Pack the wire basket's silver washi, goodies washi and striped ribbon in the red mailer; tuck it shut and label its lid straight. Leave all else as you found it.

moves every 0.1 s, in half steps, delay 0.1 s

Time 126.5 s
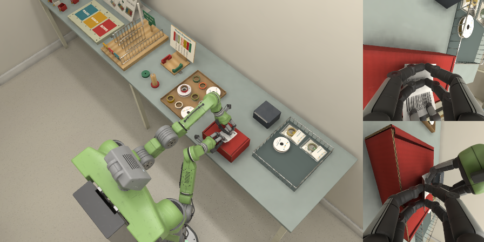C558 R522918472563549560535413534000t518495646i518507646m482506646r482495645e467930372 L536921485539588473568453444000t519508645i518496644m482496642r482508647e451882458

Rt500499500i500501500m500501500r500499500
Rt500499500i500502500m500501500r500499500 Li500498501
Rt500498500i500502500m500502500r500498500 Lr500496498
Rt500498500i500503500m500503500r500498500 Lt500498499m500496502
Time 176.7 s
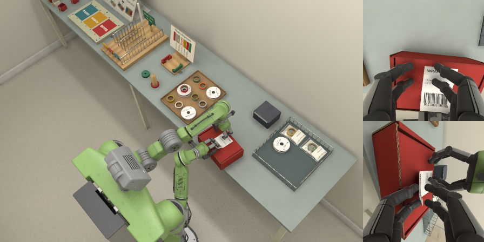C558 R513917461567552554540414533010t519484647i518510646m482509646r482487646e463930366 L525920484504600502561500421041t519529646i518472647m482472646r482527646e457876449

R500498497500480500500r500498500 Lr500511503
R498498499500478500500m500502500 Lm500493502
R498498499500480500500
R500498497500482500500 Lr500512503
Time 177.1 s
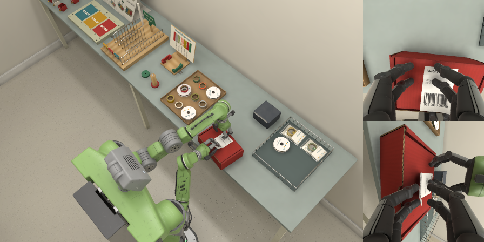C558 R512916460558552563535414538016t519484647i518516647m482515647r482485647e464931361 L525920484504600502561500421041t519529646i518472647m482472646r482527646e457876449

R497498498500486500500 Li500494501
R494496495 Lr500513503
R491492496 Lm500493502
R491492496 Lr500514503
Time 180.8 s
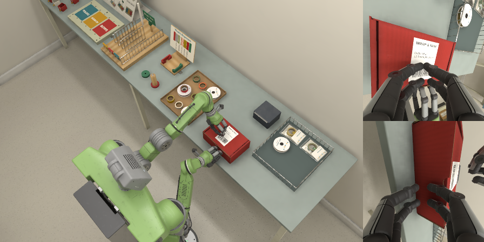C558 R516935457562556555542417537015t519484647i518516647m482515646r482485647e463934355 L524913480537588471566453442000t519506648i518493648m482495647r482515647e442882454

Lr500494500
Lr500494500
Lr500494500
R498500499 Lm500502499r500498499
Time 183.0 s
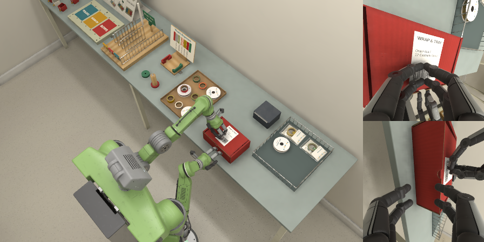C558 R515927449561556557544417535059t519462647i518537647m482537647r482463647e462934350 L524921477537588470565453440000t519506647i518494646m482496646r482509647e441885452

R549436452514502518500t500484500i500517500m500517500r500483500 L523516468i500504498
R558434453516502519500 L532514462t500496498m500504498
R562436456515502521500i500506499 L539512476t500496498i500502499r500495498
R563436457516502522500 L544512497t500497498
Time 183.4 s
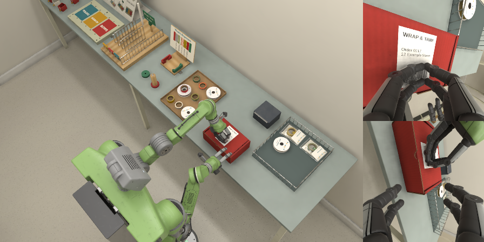C558 R524914440554557562554420526090t519447647i518553647m482553647r482447647e463931350 L529921472537588471564453440000t519507647i518496645m482497646r482509647e443886450

R563436457518502520500 L546512515m500503499r500495498
R560436457516502519500 L540510526r500495498e540496526
R554440460514502518500e543466516 L525510538m500502499r500495498e531500529
R546448464513502517500e526488509 L507510542i500501500e515496528
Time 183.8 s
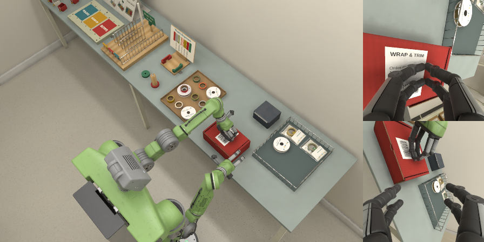C558 R539899429545557569568428515092t519446647i518554647m482554647r482446647e472922354 L539921477537588470564453440000t519508647i518497644m482498645r482510647e452882455

R534458473511502513500 L484510543500500500500t500496498i500499500m500501499
R524470483506502509500 L470508542t500496498r500495497
R510484493 L468494534t500497498
L475480524
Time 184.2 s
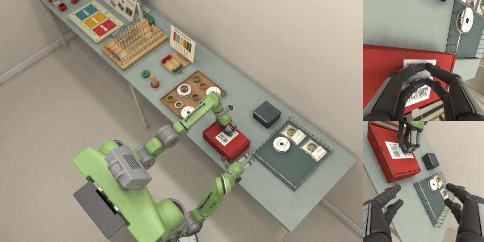C558 R545892425542556571573432510092t519446647i518554646m482554647r482446647e478917355 L535921485537588470564453440000t519508646i518495645m482497645r482510646e451881459

R497498500501500498500 L486470512r500496498
L493470503m500502499
L496482499
Lt500498499
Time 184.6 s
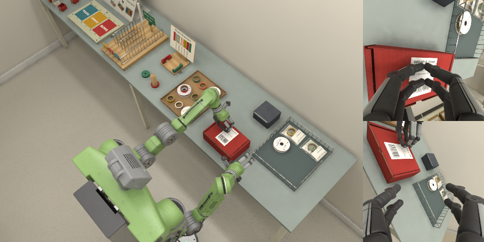C558 R545892425542555572572432510092t519446647i518554646m482554647r482446647e477918355 L533916487537588470564453440000t519508645i518494645m482496645r482509646e450877460

L498498499
hold
hold
hold
hold
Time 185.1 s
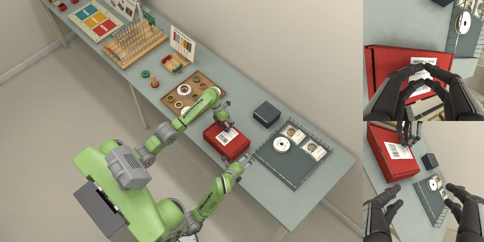C558 R545892425542555572572432510092t519446647i518554646m482554647r482446647e477918355 L533916487537588470564453440000t519507645i518494645m482496645r482509646e450877460

L496498499
Lt500497499
Li500502499
hold
Li500503499
L493492500498500499500t500503501i500498501m500497501r500501500e498504503
L482482502495500496500t500522504i500478504m500477504r500519503e489512505
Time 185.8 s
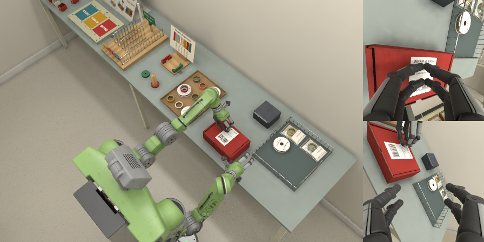C558 R545892425542555572572432510092t519446647i518554646m482554647r482446647e477918355 L533916487537588470564453440000t519507645i518494645m482496645r482509646e450877460

L466470503493500493500t500537503i500456503m500456503r500539502e477512505
L453456503491500489500t500543499i500454500m500454500r500542500e462504505
L439448510493500485500i500470497e450504504
L426450518498500482500t500513498e440508501
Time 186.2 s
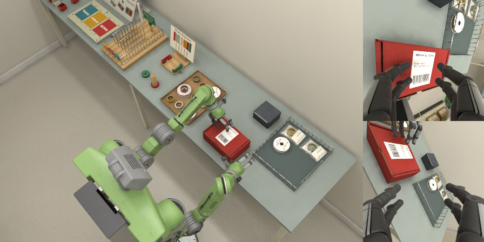C558 R545892425542555572572432510092t519446647i518554646m482554647r482446647e477918355 L526908488543584466561445443082t519549648i518451649m482454649r482547648e442880461

L417458526504500478500i500496499m500495499r500504499
L413466536508500476500i500499500
L411470542513500475500t500499500
L410472543516500474500i500501500
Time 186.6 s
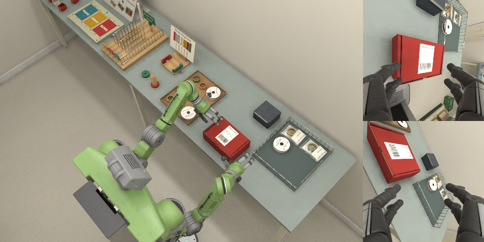C558 R545892425542555572572432510092t519446647i518554646m482554647r482446647e477918355 L508899495557576470551438441096t519556647i518444647m482445647r482555647e426885459

Re502498501 L415474540516500474500e441534500
L420478536514500478500
L433482531511500481500t500499500i500501500m500501500
L451484524509500484500
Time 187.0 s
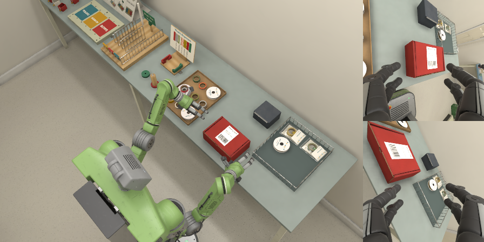C558 R545892425542555572572432510092t519446647i518554646m482554647r482446647e477918355 L491894504570568479540437434094t519555647i518445647m482445647r482555647e414891458

L471490513506500492500
L488496503
hold
hold
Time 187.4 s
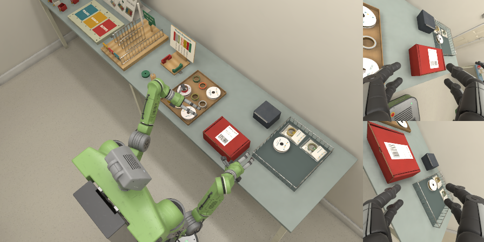C558 R545892425542555572572432510092t519446647i518554646m482554647r482446647e477918355 L486892506574564481537437431093t519554647i518445647m482446647r482555647e412892458

L498498499
hold
hold
hold
hold
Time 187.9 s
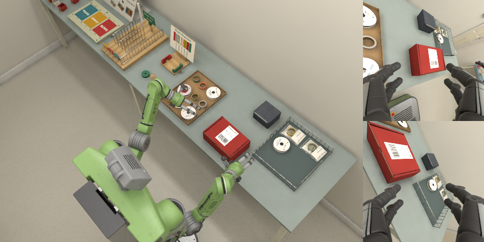C558 R545892425542555572572432510092t519446647i518554646m482554647r482446647e477918355 L486892507574565481537437431093t519554647i518445647m482446647r482555647e412892458

hold
hold
hold
hold
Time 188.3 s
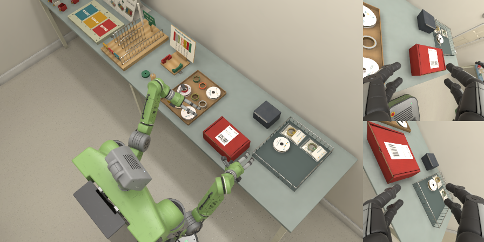C558 R545892425542555572572432510092t519446647i518554646m482554647r482446647e477918355 L486892507574565481537437431093t519554647i518445647m482446647r482555647e412892458

hold
hold
hold
hold
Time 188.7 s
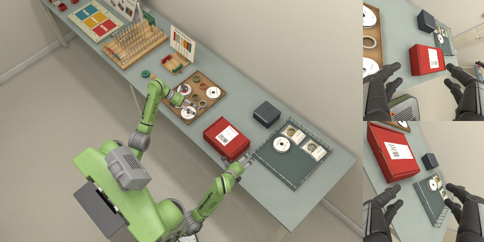C558 R545892425542555572572432510092t519446647i518554646m482554647r482446647e477918355 L486892507574565481537437431093t519554647i518445647m482446647r482555647e412892458

done
